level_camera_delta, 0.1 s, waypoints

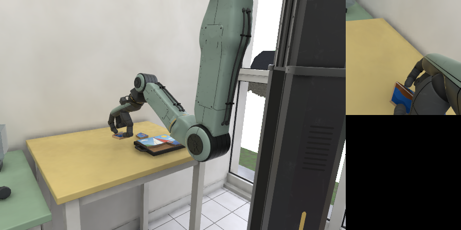R -203 320 911, -1 100 0, -77 0 64, 25, tips 22 26 129, 22 86 131, 8 54 76, -14 52 68. Camera 1138, 1 24 97, 100 -4 0

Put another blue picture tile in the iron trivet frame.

R585503502500496500485t501517494i503483493m500500500r500500500
